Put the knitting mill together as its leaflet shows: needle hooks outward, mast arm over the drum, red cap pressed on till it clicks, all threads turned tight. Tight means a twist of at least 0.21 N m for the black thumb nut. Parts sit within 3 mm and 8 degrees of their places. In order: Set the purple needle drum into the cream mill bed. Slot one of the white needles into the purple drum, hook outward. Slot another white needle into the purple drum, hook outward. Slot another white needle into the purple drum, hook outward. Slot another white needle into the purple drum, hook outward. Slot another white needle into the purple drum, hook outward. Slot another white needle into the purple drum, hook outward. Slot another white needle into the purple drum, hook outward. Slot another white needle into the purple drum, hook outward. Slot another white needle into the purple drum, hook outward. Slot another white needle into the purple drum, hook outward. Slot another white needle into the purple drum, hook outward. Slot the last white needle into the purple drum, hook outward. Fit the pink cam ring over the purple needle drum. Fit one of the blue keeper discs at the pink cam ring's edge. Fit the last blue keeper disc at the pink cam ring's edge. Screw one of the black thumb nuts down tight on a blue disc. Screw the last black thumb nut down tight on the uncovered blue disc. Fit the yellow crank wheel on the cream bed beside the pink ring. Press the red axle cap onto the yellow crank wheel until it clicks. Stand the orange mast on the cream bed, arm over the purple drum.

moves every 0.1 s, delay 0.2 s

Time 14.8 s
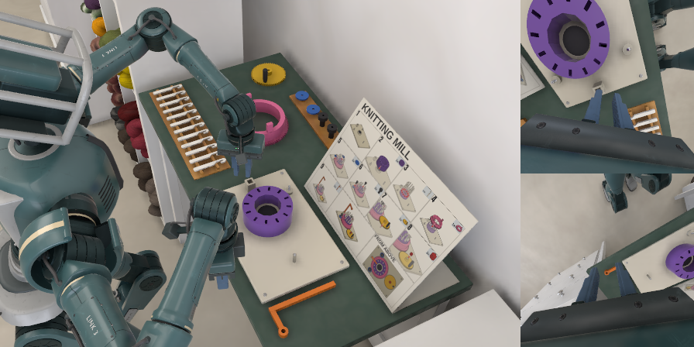C548 R485733392500600500488500599031e458697323 L489766490500600500400500498020e438689541

L479502520500445500500
L478502521500445500500
L479502521500445500500e480489514
L478502520500445500500e480489512
L479502519500446500500e479490512
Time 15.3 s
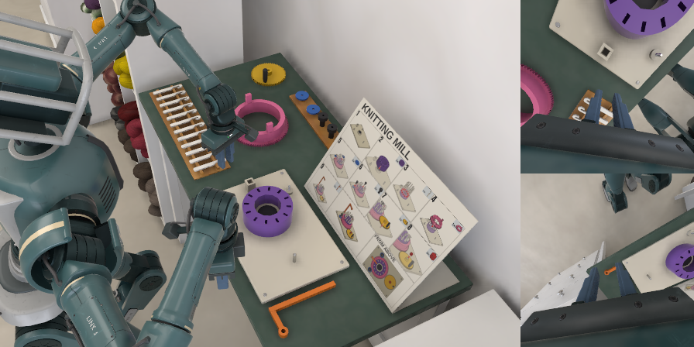C548 R485733392500600500488500599031e458697323 L478767501500600500447500415020e428684550

L479503520500447501500e479497515
L482508518500453500500e482506516
L485518515500462500500e487518517
L489524509500474500500e494523513
L495523505500487501500
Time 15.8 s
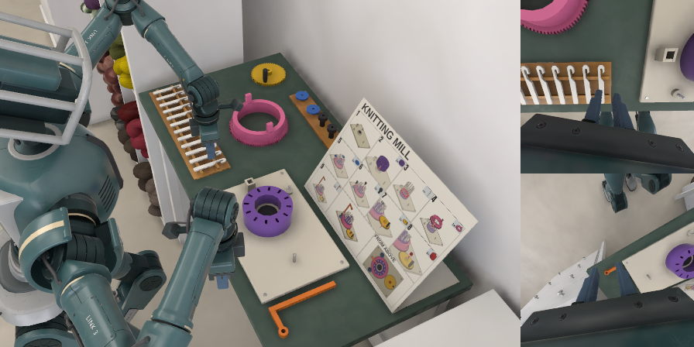C548 R485733392500600500488500599031e458697323 L468771510501600500531500405020e418685558

L499516501500496500500
L501508500
L500502500500500500500
hold
hold
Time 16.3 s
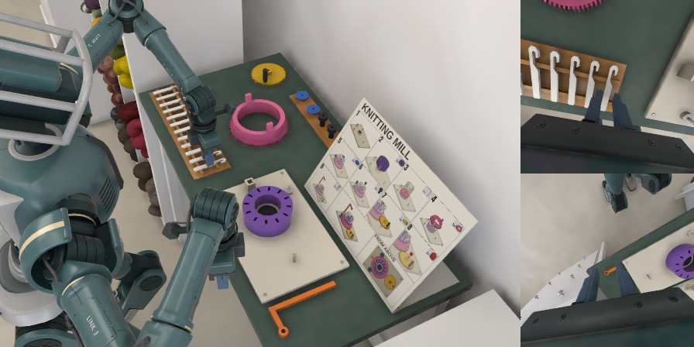C548 R485733392500600500488500599031e458697323 L466778511500600500543500410020e419690559

hold
L499506499
L499512499
L498515499
L499512500e502510502
L499507500e501508502
Le500504501
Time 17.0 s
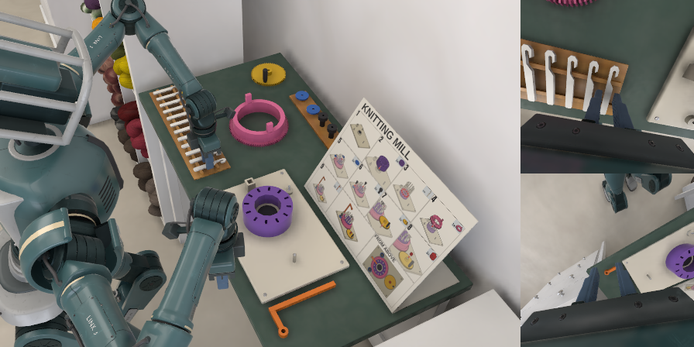C548 R485733392500600500488500599031e458697323 L466782511500600500543500410020e420692559

hold
L500500500500500500480
hold
hold
hold
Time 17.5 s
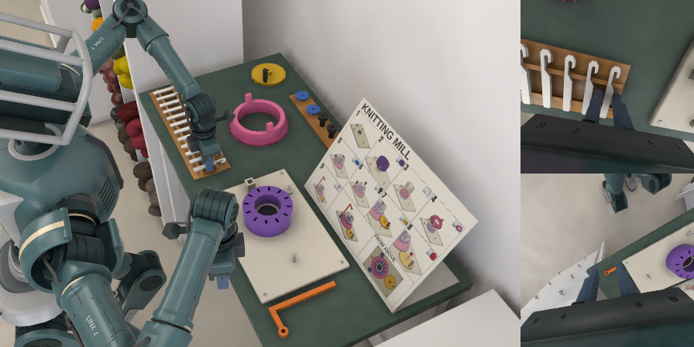C548 R485733392500600500488500599031e458697323 L466784511500600500543500410019e420694560

hold
hold
R502500511503499500486 L500492500
R504500524506498501500e508487509 L501483499500501499500
R505500539509497503500e514481514 L504474498499506497500
R506500549511496503500e520480521 L508471496498512494500
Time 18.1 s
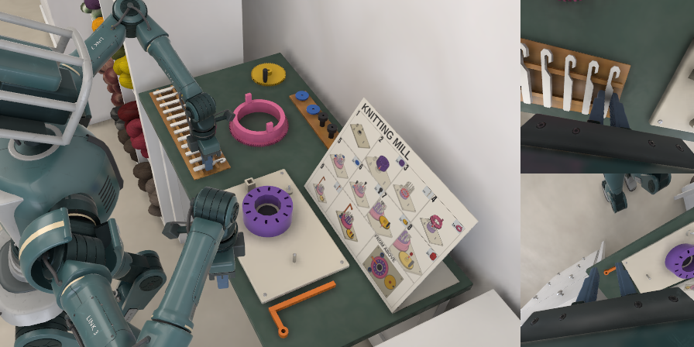C548 R485733393500600502487498599027e459697324 L466783511500600500543500410011e420694560

R508501555513495503500e522482524 L513470493496518490500
R508501557514494504500e523485527 L517471490495523487500
R508500558515494504500e523489528 L521474488494529484500
R508499558515495504500e523493529 L523477486494533482500
R508499557514495504500e523497530 L523479485493534481500
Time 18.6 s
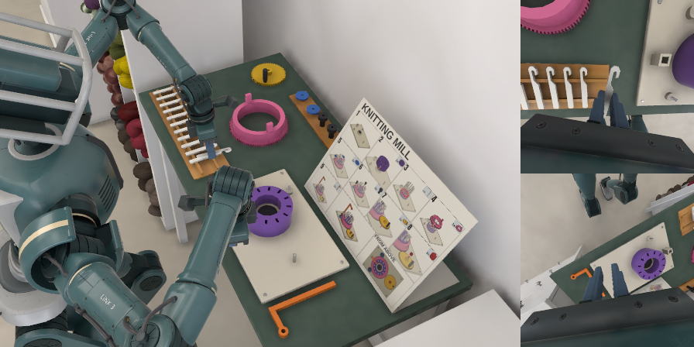C548 R488733418493598520480478596017e469687335 L471768508513599493518491402011e413689562

R508500557514495503500e522499532 L523478485493535481500
R508500558515495503500e522503533 L522478485493535481500
R508499558515495504500e522507534 L521478485493535481500
R509499557515494504500e521509535 L519480485493533482500
R508499556514494503500 L517482487494530483500
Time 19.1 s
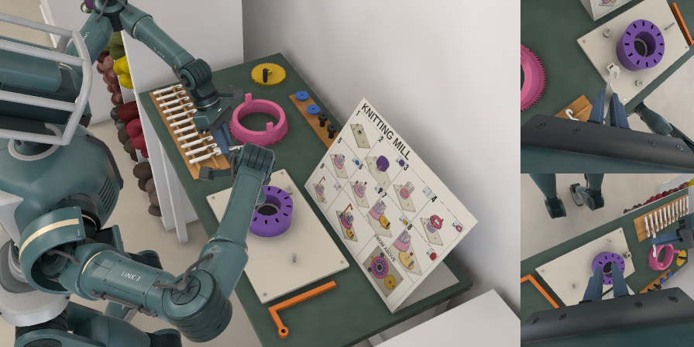C548 R492734448483589543474454585017e481685352 L483757500533588467454484412011e408694566

R507499553513495503500 L514484489495526485500
R507498548512496503500 L512486490496522487500
R506499537510497502500 L509490492497517490500
R504499525507498502500 L506493494497512493500
R502499512504499501500 L503496497
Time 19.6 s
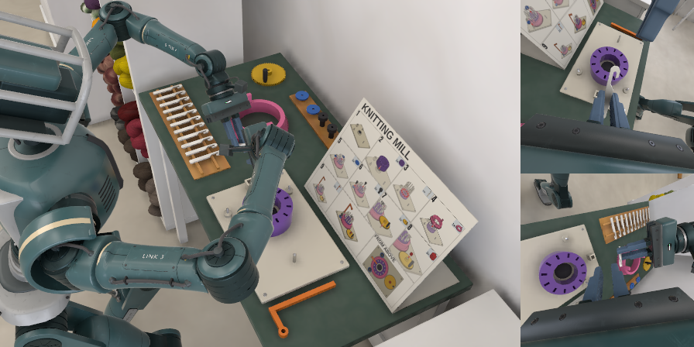C548 R496733479472574561470433568017e492692373 L492747494532573440413497450011e411703566

L501498499500502499500
R500500500
hold
hold
R497505506
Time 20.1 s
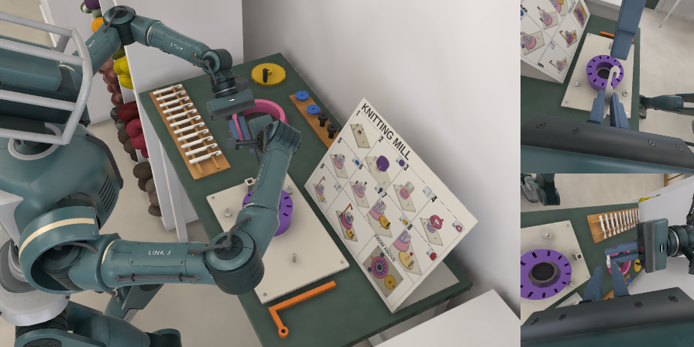C548 R497733483470571564470429564017e493694375 L493745493530571436409500458011e412705566

R494510511
R493512513e501500509
R494510511500500500483
R496506506
hold
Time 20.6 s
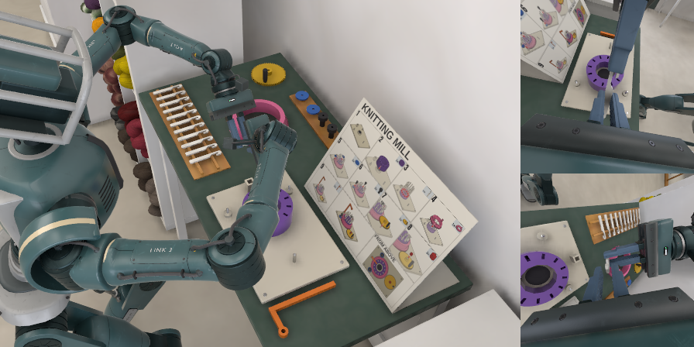C548 R495736487470571564470429564017e493694378 L493745493530571436409500458011e412705566

R500500500
hold
hold
L500500500500500500510
L500500500500500500509
hold
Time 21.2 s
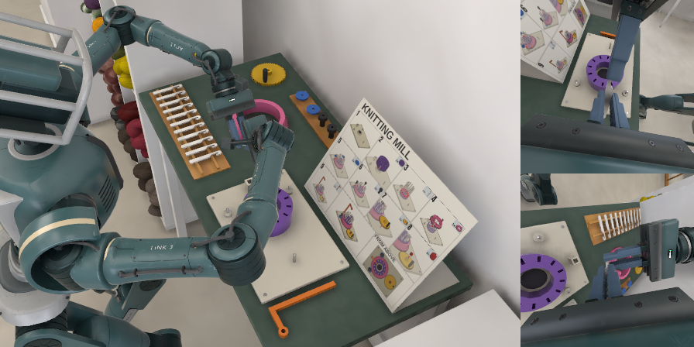C548 R494738488470571564470429564004e493695379 L493745493530571436409500458011e412705566

hold
R500500499 L499499501
R500501492494500497500 L496493507500499501500
R500502483487500494500 L492489514501496502500
R499503472478500490500 L487496520503487507500
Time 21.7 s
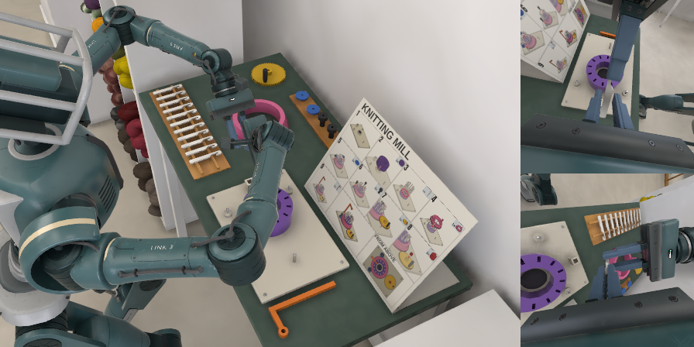C548 R494738487471573562469432566004e493693379 L492744494530571436410500457020e411704566

R500504462471500487500e486459508 L482508522505477513500
R501504456468500485500e483457513 L478520522506466519500
R501505455467500485500 L475528522508459522500
R501513463472500487500 L473533522509455525500e495481498
R501521474480500491500 L471534523509453526500e504483495
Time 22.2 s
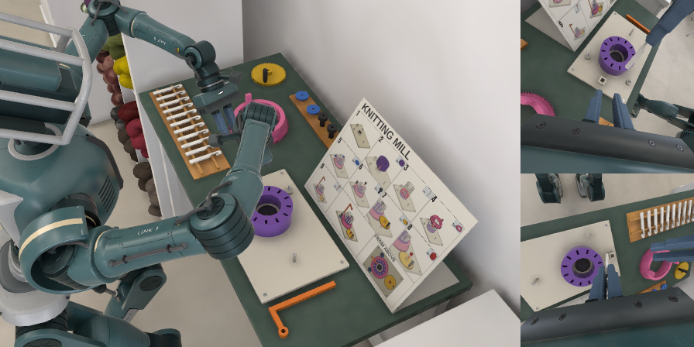C548 R494740470488596525459472587004e488678382 L484748503535582455434487426020e403699569

R501523485489500495500 L469534523509453526500e510486493
R500518494 L468534523509454525500e513489493
R500511499 L471534520508459522500
R500504501500500500500 L476535515507466519500
L485531509505478512500
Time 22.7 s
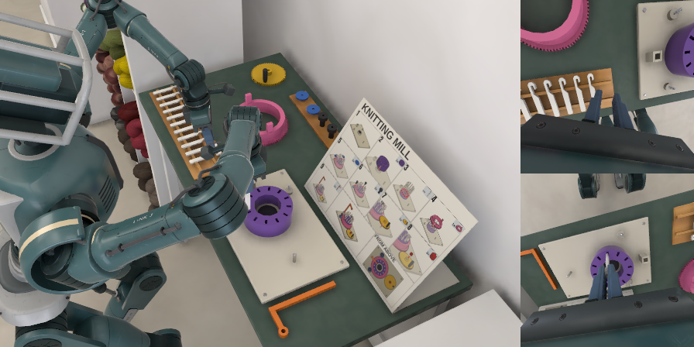C548 R495749461500600500457500590004e485673388 L468766515514599492516490402020e404692567

L493524504502490506500
L498514501
L500505500
hold
hold
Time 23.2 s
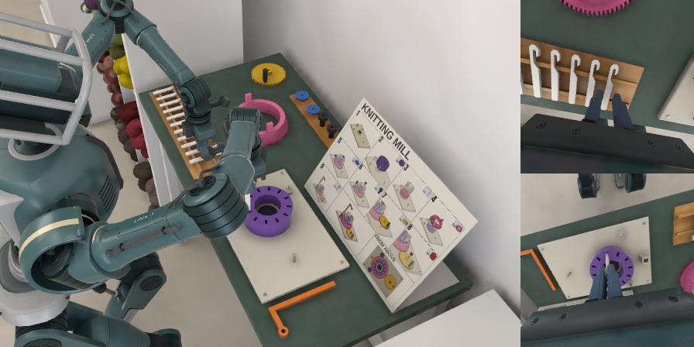C548 R495749461500600500457500590004e486673388 L462778519500600500542500409020e411695565

hold
R501503500499500500500 L500506499
R501507501 L500513499500499500500
R501508501499499500500 L500515500
R500507500 L499513500500500499480
R500507500500500500500
R500506500 L499503499500500500500
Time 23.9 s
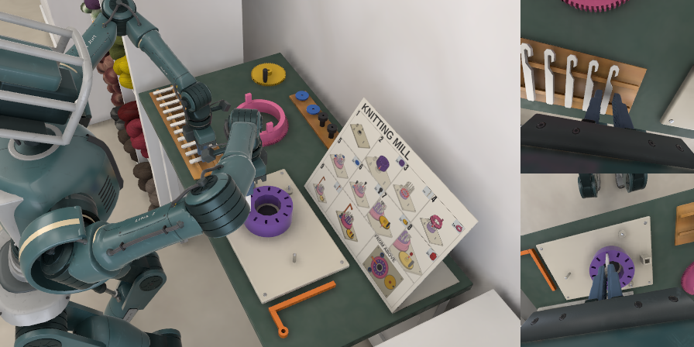C548 R495752461500600499457501590004e486674390 L463783518500600500543500410019e412697565

R500504500
hold
hold
hold
R500509500 L500492500
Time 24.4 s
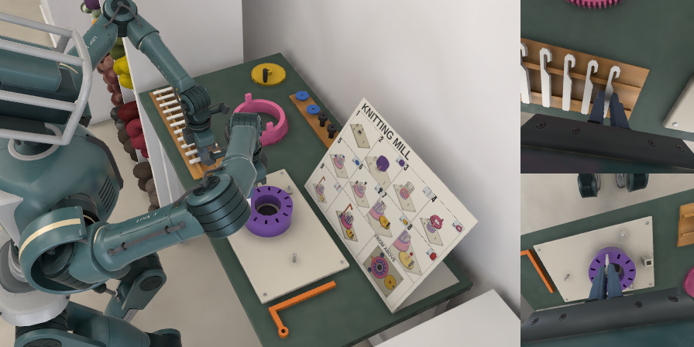C548 R495754461500600499457501590004e487675390 L462784518500600500543500410011e412697565

R500517500 L501483500500501499500
R500521500500501500500 L505475497499506497500
R500518500500501500510 L509471494498512494500e492487500
R500511500 L515469490497518490500
R500504500 L518470486495524487500
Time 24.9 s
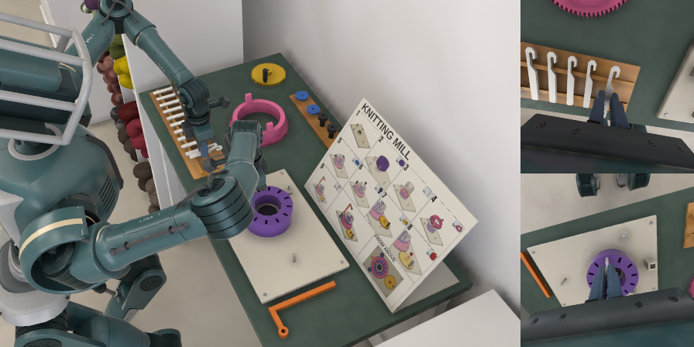C548 R495760461500600499458501591005e488678391 L464776517503600499537498407011e410695565

L522473483494529484500
R500498500 L525476481493533482500
R500491500 L526478479493535481500
R500481502502500501500e496491495 L525479479493535481500
R501469509508500504500e497493487 L524478479493535481500
